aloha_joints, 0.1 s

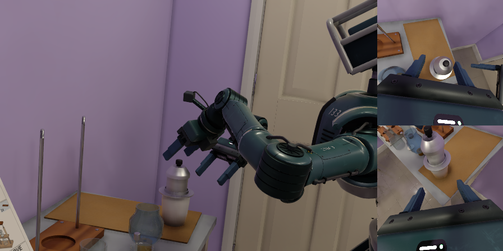R joints 30 5 -37 123 -148 90 2, 424 56 122, 43 63 -64, 83 -56 0, 80. L joints 84 62 -71 125 -111 68 40, 489 179 204, 62 -30 -73, -43 -90 0, 70. Torso joints 262. Base. Camera 176 1342 515, 24 -95 -19, -96 -26 10
[1.468, 1.083, -1.240, 2.187, -1.942, 1.193, 0.705, 0.64, 0.521, 0.088, -0.641, 2.147, -2.584, 1.576, 0.028, 0.73, 0.262, 0.000, 0.000, 0.000]

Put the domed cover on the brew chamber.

[1.499, 1.177, -1.186, 2.161, -1.811, 1.200, 0.579, 0.64, 0.521, 0.088, -0.641, 2.147, -2.584, 1.576, 0.028, 0.73, 0.262, 0.000, 0.000, 0.000]
